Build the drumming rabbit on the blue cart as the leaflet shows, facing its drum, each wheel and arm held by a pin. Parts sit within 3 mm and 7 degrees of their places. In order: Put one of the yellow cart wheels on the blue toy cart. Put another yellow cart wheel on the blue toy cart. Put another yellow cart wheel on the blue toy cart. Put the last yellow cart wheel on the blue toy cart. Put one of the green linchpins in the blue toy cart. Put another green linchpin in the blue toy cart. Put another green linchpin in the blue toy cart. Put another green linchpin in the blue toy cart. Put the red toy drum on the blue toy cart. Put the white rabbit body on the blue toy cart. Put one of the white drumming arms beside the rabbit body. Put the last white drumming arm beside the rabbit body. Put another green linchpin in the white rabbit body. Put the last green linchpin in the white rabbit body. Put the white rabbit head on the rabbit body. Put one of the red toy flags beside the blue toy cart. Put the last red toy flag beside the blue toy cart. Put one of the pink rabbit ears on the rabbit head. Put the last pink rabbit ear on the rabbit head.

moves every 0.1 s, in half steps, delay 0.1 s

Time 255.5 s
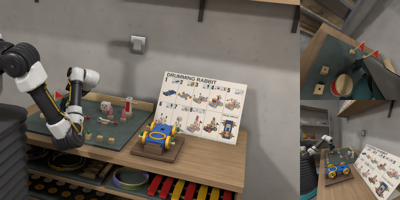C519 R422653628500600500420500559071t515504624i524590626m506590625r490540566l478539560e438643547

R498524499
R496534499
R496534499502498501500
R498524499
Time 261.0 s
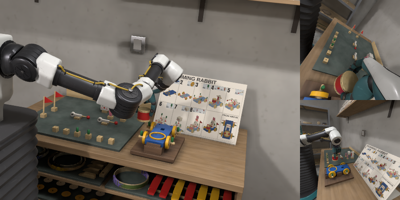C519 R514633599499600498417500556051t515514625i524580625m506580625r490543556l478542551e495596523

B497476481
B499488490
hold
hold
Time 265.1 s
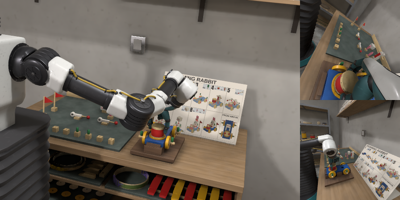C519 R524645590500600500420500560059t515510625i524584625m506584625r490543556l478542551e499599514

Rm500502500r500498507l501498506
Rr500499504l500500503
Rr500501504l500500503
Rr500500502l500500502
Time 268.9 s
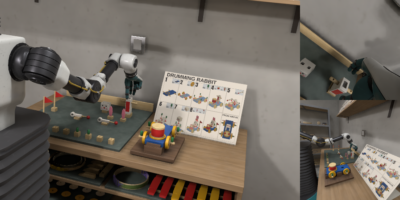C519 R488640681499600500526500597064t515507625i524587625m506586625r490541566l479539560e446610589

R499536496t500504500i500495500m500495500
R497530497t500504500i500495500m500495500
R497518497t500504500i500495500
Rt500504500m500497500
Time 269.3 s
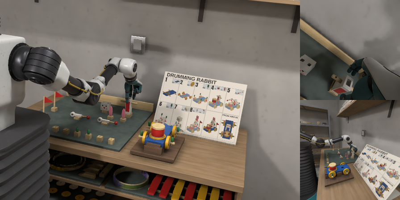C519 R488646681500600500527500596053t515512625i524580625m506580625r490541566l479539560e446612588

Rt500502500
Rt500508499i499496500m500495499r500500498l500500498
Rt500502500i500499500m500498500r500499500l501500500
R497496497502500501500t500503500i500496500m500496500
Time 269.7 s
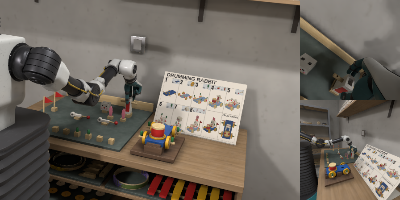C519 R488647681500600500527500596044t515517624i524576625m506576625r490540565l478539559e446612588

R497494497502502501500t500504500i500495500m500496500r500500501l500500501
Rt500504500m500495500
Rt500504500i500495500m500495500
Rt500504500i500495500m500495500
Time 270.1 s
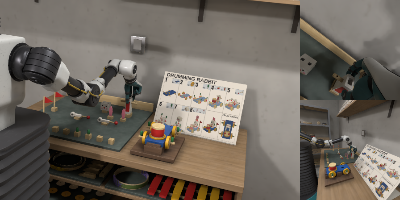C519 R488647680500600501528500596035t515521624i524571625m506572625r490540566l478539560e446613588

Rt500504500i500495500m500495500
Rt500499500i500499500m500498500
Rt500508498i500497499m500497499r500500499l501500499
Rt501517496i499493498m500494497r500500497l501500497
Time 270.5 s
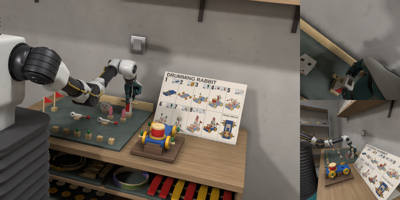C519 R488646680500600501528499596032t515521625i524568626m506568626r490540566l478539560e446613588

Rt502523494i499490497m500491496
Rr500500497l501500497
Ri499489497m499490496r500500497l501500497
Rr500500497
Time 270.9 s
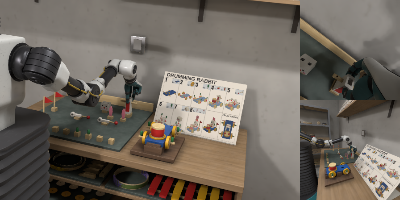C519 R488647680500600501528500596029t515524624i524568625m507568625r490540563l479539556e446613588

Rm499490497r500500497l500500498
Rm500490497r500500497l500500498
hold
hold
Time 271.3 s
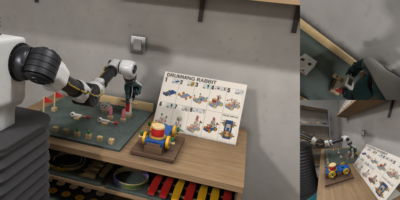C519 R488647680500600501528500596029t515524624i524568625m506568625r491540559l479539553e446613588

R497476497r499501498l500501499
R498456495
R504440489
R511442474r500501499l500501499
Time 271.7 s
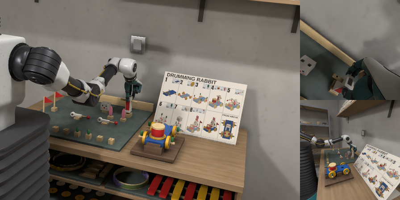C519 R488642680500600501528499596029t515524624i524568625m506568625r490540557l479540552e446612588

R529454449498500499500
R542470424496500499500
R552478408494500498500r500502499l500501499
R555474405494500498500
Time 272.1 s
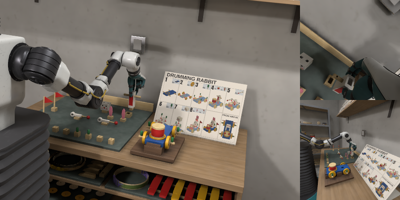C519 R495634669501600499528500596029t515524624i524568625m506568625r490541557l478541551e453617582

R555470405494500498500
R553468406494500498500
R552468408494500498500
R552470408494500498500
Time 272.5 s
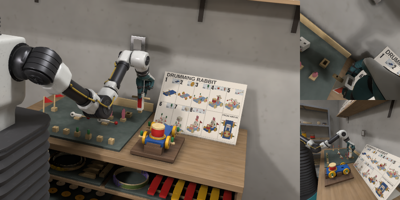C519 R506629651502600496528503596029t515524624i524568625m506568625r490543556l478542551e464621570

R554470407494500498500
R554470407494500498500
R555470405494500498500
R553474406496500499500
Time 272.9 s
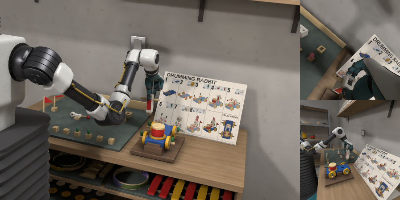C519 R517624633504600493528506596029t515524624i524568625m506568625r490543556l478542551e479620554

R552494408496500499500
R549518416496500499500
R534538440496500499500
R517540464
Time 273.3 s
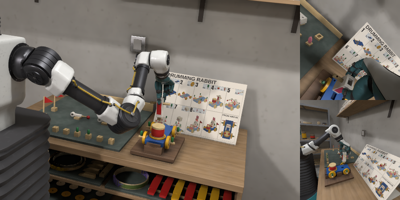C519 R527625615505599490528508596029t515524624i524568625m506568625r490543556l478542551e491614532

R505528485
hold
R498498499
hold
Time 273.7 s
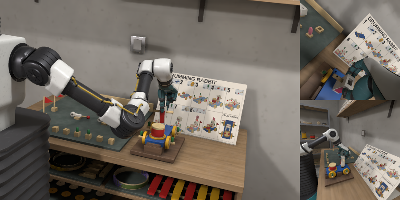C519 R529630613506599490528508596029t515524624i524568625m506568625r490543556l478542551e492614528

hold
R497500501499500497500
R497502503499502496500
R495504502
R496502501
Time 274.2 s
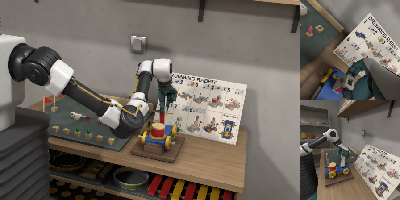C519 R529631613507599489529508595029t515524624i524568625m506568625r490543556l478542551e491615528

R496502501
R497500501502500501500
R499500497504500501500
R503500492507500505500
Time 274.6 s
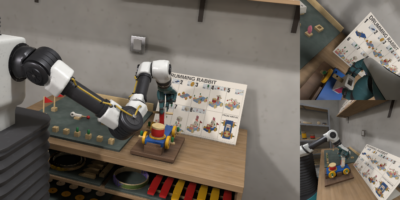C519 R529632613507599490529508595029t515524624i524568625m506568625r490543556l478542551e491615528

R503500491509498505500
R503500491509500505500
hold
hold
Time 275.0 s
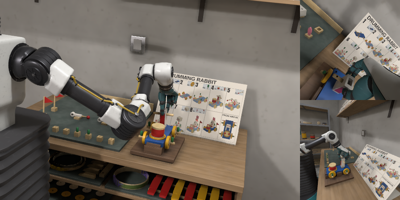C519 R530633612504600495529504596029t515524624i524568625m506568625r490543556l478542551e494611521

hold
hold
hold
R500500494503500503500
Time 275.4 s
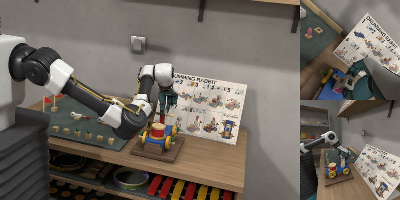C519 R530633612504600495529504596029t515524624i524568625m506568625r490543556l478542551e494611521

R503504492507500505500
R503508492507500505500t503522494i498489497
R500508494506500502500
hold
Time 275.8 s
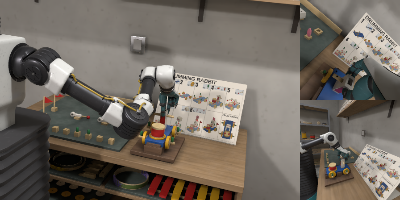C519 R531635611501600499529501596029t516524624i524568625m506568625r490543556l478542551e496608516

R496498499
hold
hold
R498498499
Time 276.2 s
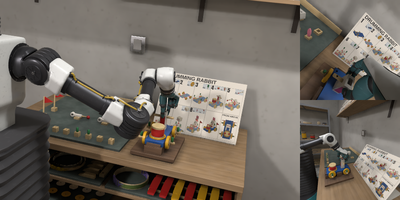C519 R530635611501600499529500596028t516524624i524568625m506568625r490543556l478542551e496607515

hold
hold
R498498499
hold
